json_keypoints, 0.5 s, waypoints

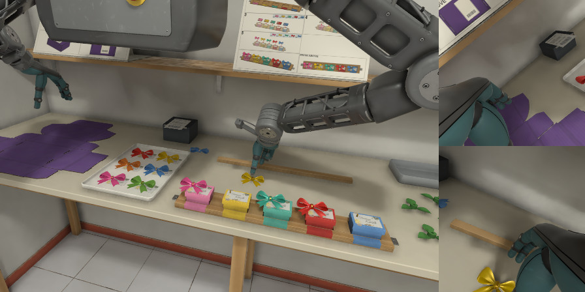R 281 -206 61, 0 17 -99, 100 -1 0, 62, tips 15 9 125, 24 86 125, 6 86 125, -10 40 66. L 144 475 207, 1 -1 -100, -100 2 -1, 96, tips 15 12 123, 21 -106 124, 4 -106 125, -13 -107 122. Base. Camera -491 -363 476, 85 32 -41, 37 -93 5
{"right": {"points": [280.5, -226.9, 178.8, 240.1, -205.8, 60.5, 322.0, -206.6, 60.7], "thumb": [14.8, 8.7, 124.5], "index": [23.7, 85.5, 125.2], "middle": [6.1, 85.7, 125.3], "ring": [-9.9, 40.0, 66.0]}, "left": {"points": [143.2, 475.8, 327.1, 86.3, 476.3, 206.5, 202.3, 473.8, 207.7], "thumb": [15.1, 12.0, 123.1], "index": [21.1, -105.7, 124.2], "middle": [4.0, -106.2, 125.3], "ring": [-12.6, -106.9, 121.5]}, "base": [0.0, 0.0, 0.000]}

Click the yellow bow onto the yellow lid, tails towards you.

{"right": {"points": [280.5, -210.0, 161.5, 252.3, -207.6, 41.4, 309.7, -213.2, 41.6], "thumb": [14.8, 20.6, 124.5], "index": [23.6, 72.2, 125.3], "middle": [6.1, 71.5, 125.3], "ring": [-9.9, 41.0, 66.0]}, "left": {"points": [143.3, 476.0, 327.0, 86.5, 476.4, 206.4, 202.5, 473.9, 207.6]}, "base": [0.1, 0.0, 0.000]}
